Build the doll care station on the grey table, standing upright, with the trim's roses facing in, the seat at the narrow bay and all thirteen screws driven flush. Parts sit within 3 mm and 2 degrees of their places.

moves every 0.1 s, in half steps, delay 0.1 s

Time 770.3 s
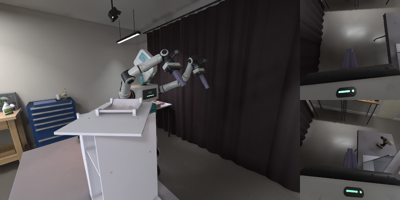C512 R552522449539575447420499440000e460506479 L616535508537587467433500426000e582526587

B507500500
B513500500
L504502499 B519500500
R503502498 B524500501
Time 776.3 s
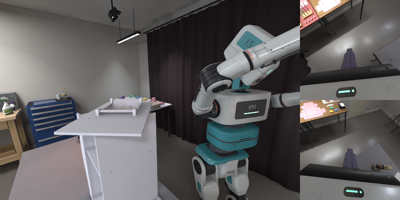C512 R611522286502575434400499496000e553506364 L698535298512587452403501478000e715526382

B506500418
B506500417
B507499416
B507499415
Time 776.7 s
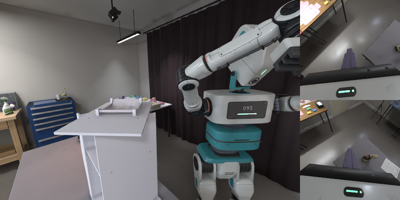C512 R571522292486575436402499521000e534506382 L658536282499587450400501503000e696526359

R498500500500502500500 B506500414
B506500414
B506499415
B507499416
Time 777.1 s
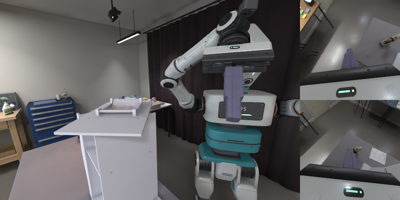C512 R532522309469575442411499546000e520506406 L614536276486587452404501529000e670526341

B507500416
B506500416
B506499418
B506499420
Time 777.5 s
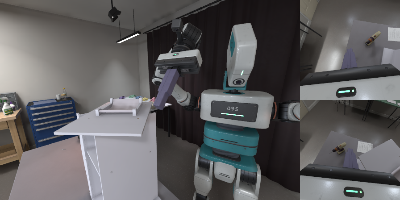C512 R496522338454575453428499570000e512506438 L565536284473587458416501555000e634526329

B506500421
B506500423
B506500426
B505499429
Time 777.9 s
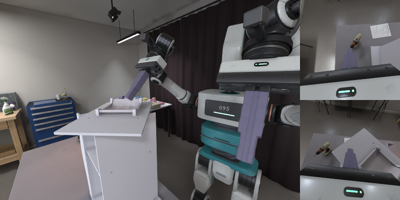C512 R476522365445575464444499583000e512506456 L532536298465587465430501571000e612526327

B505499431
R500500500 L501498501 B505500434
B505500438
L503500497 B504500442
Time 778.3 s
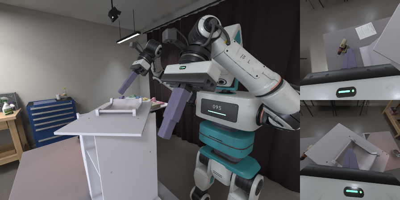C512 R461522400438575478466499594000e518506482 L499535322458587474449501586000e582525332

R501500498 B504500445
B504500449
B504500453
B503500457
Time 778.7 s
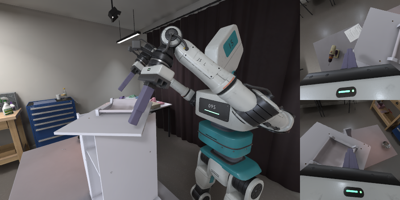C512 R456522423436575487480499598000e523506494 L482535340454587481462501592000e568526337

B503500461
B503500466
R501500498 L501500498 B502500471
B502499476
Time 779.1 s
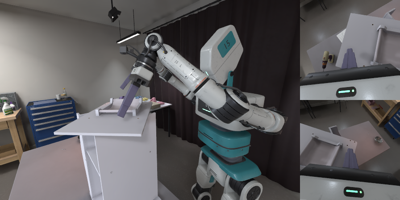C512 R454522443434575495492499600000e530506504 L470535357452587486473501596000e555526343

B501499480
B501500485
R499500497500498500500 L501500498 B501501490
B501500495
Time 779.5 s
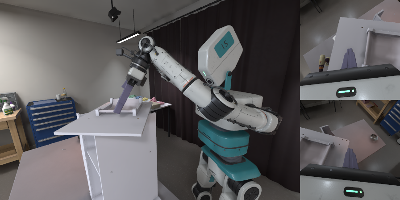C512 R454522453434575499498499600000e534506510 L465535366452587489479501598000e549526347

hold
hold
hold
hold
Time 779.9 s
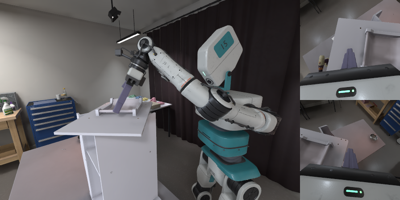C512 R454522454434575499498499600000e534506510 L464535367451587490480501598000e548526347

R500500500
hold
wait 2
E499497
E496479
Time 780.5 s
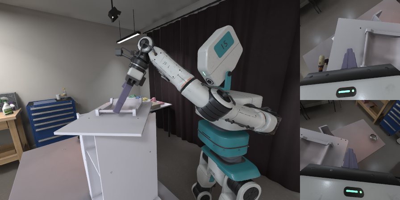C512 R454522454434575499498499600000e534506510 L464535367451587490480500598000e548526347

E491451
E486424
E484412
E486422
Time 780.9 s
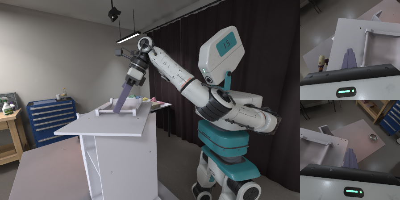C512 R454522454434575499498499600000e534506510 L464535367451587490480500598000e548526347

E491450
hold
hold
hold
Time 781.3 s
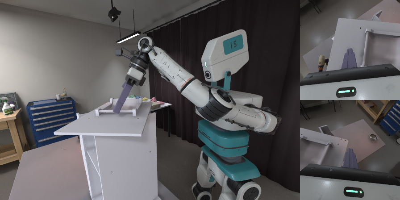C512 R454522454434575499498499600000e534506510 L464535367451587490480500598000e548526347

hold
hold
hold
R502504501 L472486495505492514500
R502506499499502502500 L443470489511484530500
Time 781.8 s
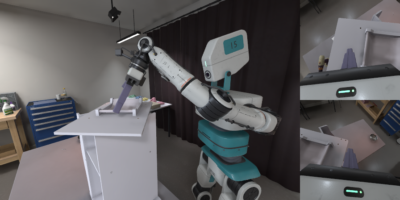C512 R454522454434575499498499600000e534506511 L462534367448585490478498598000e548526347

R502508499 L422452482516478541500
R502508499499502502500 L410438474520476551500
R504508501 L409424468520476557500
R504506501499502502500 L414414465519476561500
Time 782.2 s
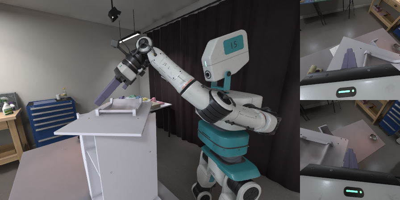C512 R455524454433574500500499600000e534507512 L444522361424563489466475591000e547528346

R504506499 L425402462519478563500
R504506499501500502500 L436394459518480565500
R504508499501500502500 L452384456516484566500
R502508499499502502500 L466376458514488566500
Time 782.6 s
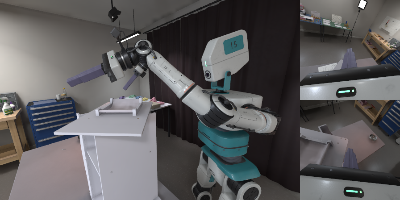C512 R456525454432573501500499600000e534507513 L431502353406530483469451582000e547530344

R502508501 L481370462511492567500
R504506501499502502500 L497368466507494568500
R504506499 L514368477501500568500
R504508499499502502500 L529372491495506567500
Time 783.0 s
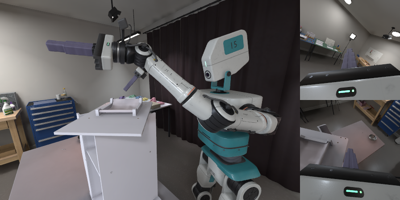C512 R457526453431572501501499600000e534508514 L428474346404484478494436576000e547533342

R504508501 L538390506491510560500
R504508501499502502500 L541410517487512550500
R502508501 L536434520488510538500
R502506499501500502500 L529454516491508527500
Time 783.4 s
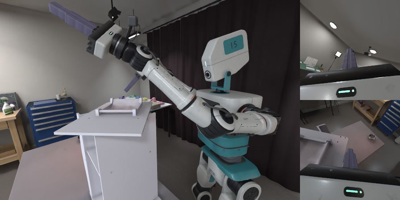C512 R457528454430571502503500600000e534508515 L435452347417446488525445580000e547538341

R502504499 L516476508494504515500
hold
hold
hold
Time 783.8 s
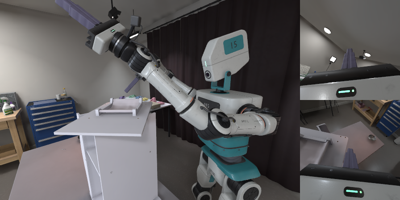C512 R458529453429570502503499600000e534509516 L438448349422438492531450581000e545540343

R502502501500502500500 L509490527486508507500
R502504501 L520484557470518513500
R502506499 L530492582457524516500
R504506501499502502500 L538506599448530515500
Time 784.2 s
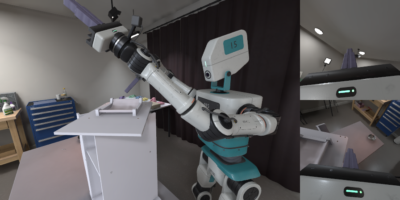C512 R458529453429570503504499600000e534509516 L442446360427433513544470585000e547541340

R504506501 L542530606444532510500
R502506501 L542556602441532503500
R502506499499502502500 L518594581441526487500
R502506499 L490624553444514469500
